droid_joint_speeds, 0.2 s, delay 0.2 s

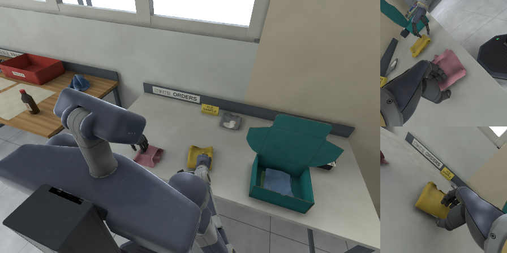R joints 93 31 -117 116 1 -42 30, 480 -151 41, 41 9 -91, 89 20 42, 41, tips 15 19 124, 21 75 125, 4 75 125, -13 76 122, -28 78 109. L joints 57 49 -66 80 82 -93 -76, 458 230 27, 0 -1 -100, 0 100 -1, 33, tips 15 -23 124, 21 -70 126, 4 -70 125, -12 -72 121, -27 -74 109. Torso joints 547. Base. Camera -185 -298 923, 71 23 -66, 34 -94 4

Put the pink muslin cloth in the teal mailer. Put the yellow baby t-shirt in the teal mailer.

[-0.05, 0.09, -0.09, -0.09, -0.15, 0.11, 0.24, 0.57, 0.000, 0.000, 0.000, 0.000, 0.000, 0.000, 0.000, 0.000, 0.000, 0.000, 0.000, 0.000, 0.000, 0.000, 0.000, 0.01, -0.06, -0.04, -0.06, -0.04, 0.05, -0.08, 0.66, 0.000, 0.000, 0.000, 0.000, 0.000, 0.000, 0.000, 0.000, 0.000, 0.000, 0.000, 0.000, 0.000, 0.000, 0.000, 0.002, 0.000, 0.000, 0.00]
